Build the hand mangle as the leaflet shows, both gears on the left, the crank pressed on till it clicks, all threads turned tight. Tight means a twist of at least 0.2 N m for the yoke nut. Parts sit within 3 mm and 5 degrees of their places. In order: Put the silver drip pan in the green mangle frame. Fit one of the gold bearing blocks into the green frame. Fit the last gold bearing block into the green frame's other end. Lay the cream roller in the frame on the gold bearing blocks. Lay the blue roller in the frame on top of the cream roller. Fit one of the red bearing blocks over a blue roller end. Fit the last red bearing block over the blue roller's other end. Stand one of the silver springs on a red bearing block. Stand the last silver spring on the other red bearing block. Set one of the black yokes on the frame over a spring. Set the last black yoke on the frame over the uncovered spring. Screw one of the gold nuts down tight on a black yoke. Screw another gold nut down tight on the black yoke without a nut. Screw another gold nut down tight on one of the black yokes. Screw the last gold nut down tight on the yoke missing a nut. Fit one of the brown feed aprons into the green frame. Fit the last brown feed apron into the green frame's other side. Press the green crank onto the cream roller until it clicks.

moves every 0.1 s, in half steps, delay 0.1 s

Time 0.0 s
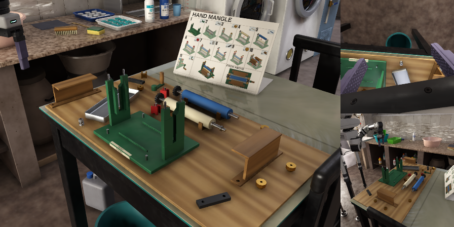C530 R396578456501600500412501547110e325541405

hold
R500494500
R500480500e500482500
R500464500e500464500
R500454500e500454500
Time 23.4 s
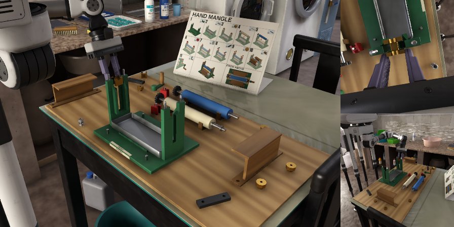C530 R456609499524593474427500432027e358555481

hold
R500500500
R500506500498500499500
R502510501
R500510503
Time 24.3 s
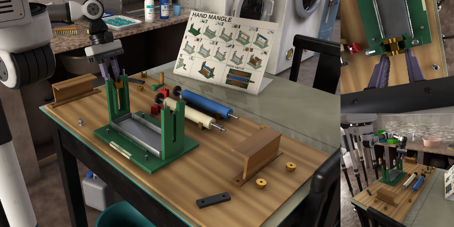C530 R456612499525593473427499431027e358556481

R500508500
hold
hold
hold
R500510500
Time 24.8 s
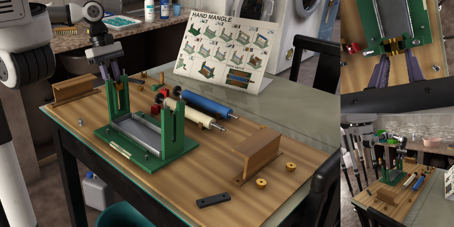C530 R456613499525593473427499431027e358557481

R498524499
R498538499
R498548499
R500552500
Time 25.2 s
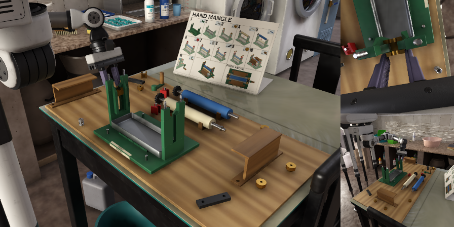C530 R456619499525593473427499431027e358559481

R500550500
R500546500500502500500
R500542500
R498530499
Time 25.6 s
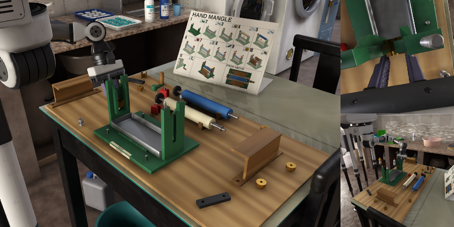C530 R456630499524593473427499432027e358565482

R498518499
hold
hold
R500500500500500500500
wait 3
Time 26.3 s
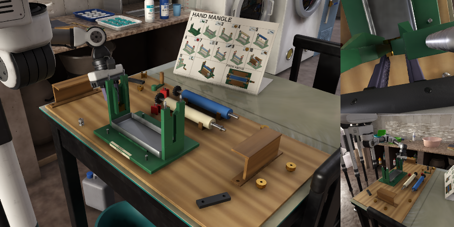C530 R456633499525593473427500432027e358567481

R500500500500500500513
hold
hold
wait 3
R495486504
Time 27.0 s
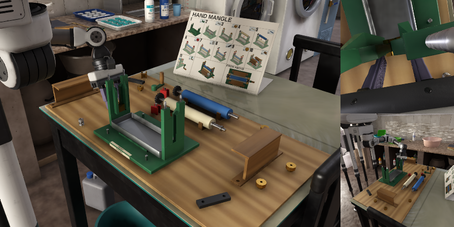C530 R456633499525593473427500432040e358567481

R490470510500500503500
R488454523502502501500
R490448537504504501506
R499462572513508502500
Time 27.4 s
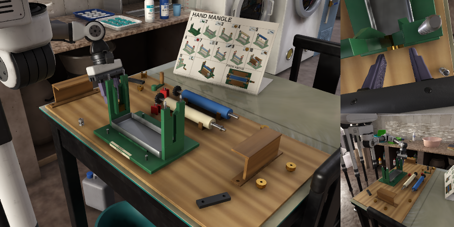C530 R454627502524593473427499432040e358564481

R512482606522514504500
R521500623528520506500
R524512625532524507500
R526520626536526509500
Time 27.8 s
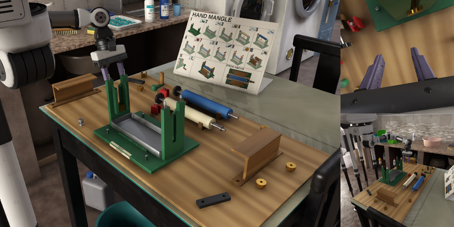C530 R456622521520597484421506440046e364559488

R526526626537528510500
R527528625538530513500
R527528625539530514500
R529528626538528516500
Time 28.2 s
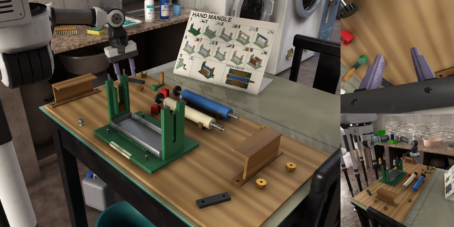C530 R461627547512599505410513459046e378558497

R529528626537526517500
R529526626534526518500
R528524623531524518500
R526520613528520516500
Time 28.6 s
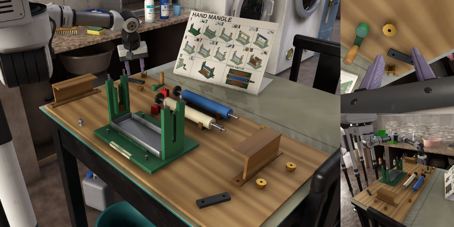C530 R467633573503596528402509481046e393559504

R523514599522516514500
R517510575516512509500
R512506548511506506500
R505504524
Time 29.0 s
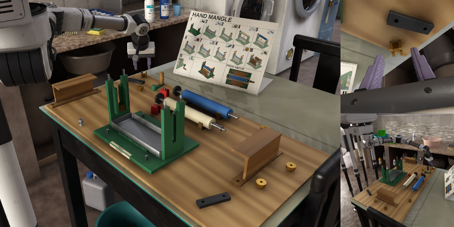C530 R472636594498591542400501493046e409563508

R502502507502502501500
hold
hold
R501500498500484490500
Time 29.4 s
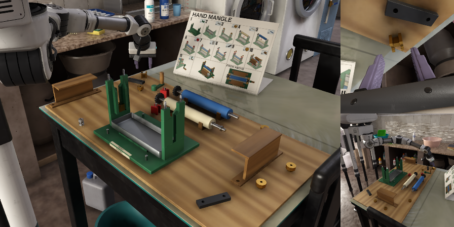C530 R472637597497590544400500495046e411564509

R500500497497466480500
R499502494494444468500
R500504493491428458500
R500502493489420454500
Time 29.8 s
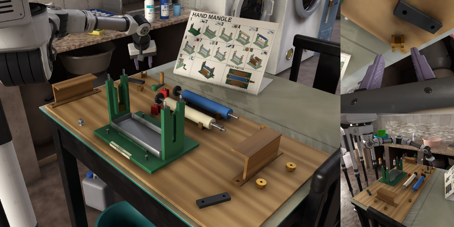C530 R472637596499591542405512472046e410565508

R499500494489418454500
R501502496488416456500
R502502494485416457500
R502500494484414458500
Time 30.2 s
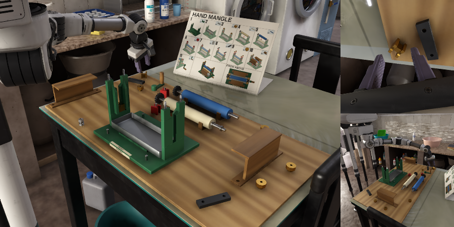C530 R472637595506593536446533423046e408568508

R500502493481414459500
R501500496480414460500e495526496
R501500496477414463500
R502502494476414465500
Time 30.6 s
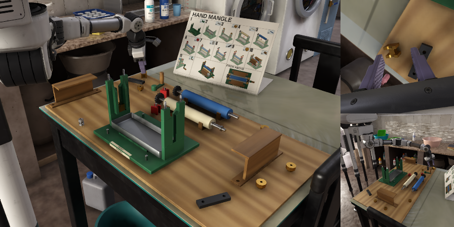C530 R473638593513595529512528405046e407572507

R502502494476414465500
R499502494474414468500
R501500496473414470493
R505500494470414470500
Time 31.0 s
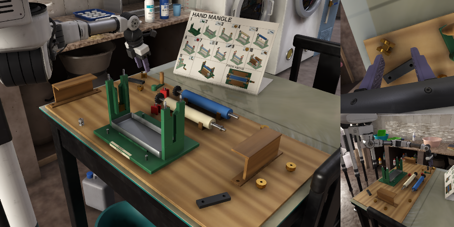C530 R473638592520595522571502430046e407576507

R502500494469414472500
R502500494467414473500
R501500496466414475500
R502500494463414475500
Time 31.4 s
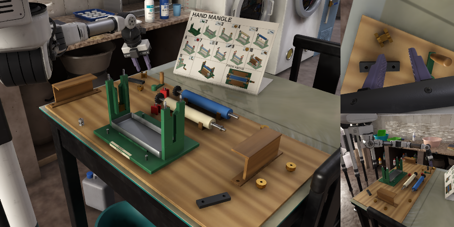C530 R473638591527595516596474488039e407578506

R500500493462414477500
R499500494461414479500
R499500494461414481500
R502500494459416482500
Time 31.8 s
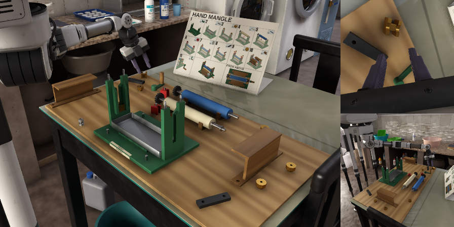C530 R473638589535593509577466554039e407580506

R502500494457418483500
R500502493458422486500
R500502493461430489500
R499500494469446492500
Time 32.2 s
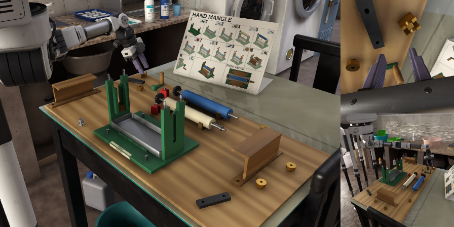C530 R474638588541591504528483595039e407581506

R500498497479464495500
R501500498490482497500
R500500500496494499500
hold
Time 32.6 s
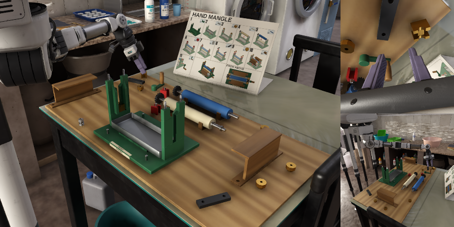C530 R474638587544590501499499600039e407582506

hold
hold
B502506500
B505515500
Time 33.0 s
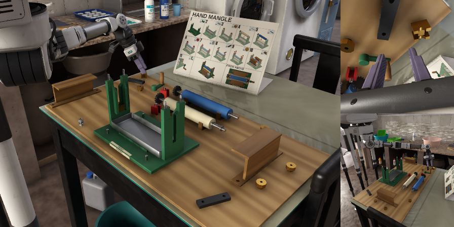C530 R474638587544590501498500600039e408581506

B508524500
B509528500
B508526500
B506518499
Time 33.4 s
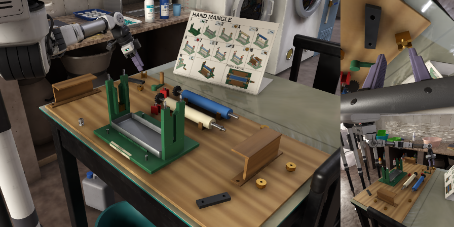C530 R469638597544590501498500600039e404581514

hold
hold
hold
hold
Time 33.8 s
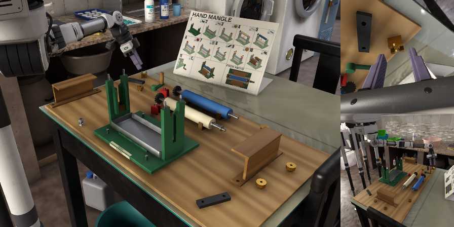C530 R468638599544590501499500600039e402581519

hold
hold
hold
R498512499500500500507
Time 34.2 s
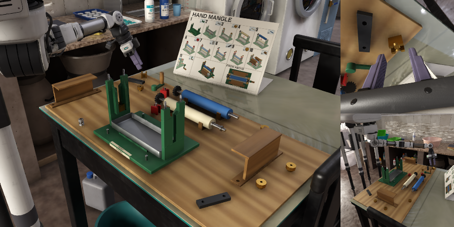C530 R468638599544590501499500600039e402581518

R497526500500498500500
R497540500
R497546500
R498540499
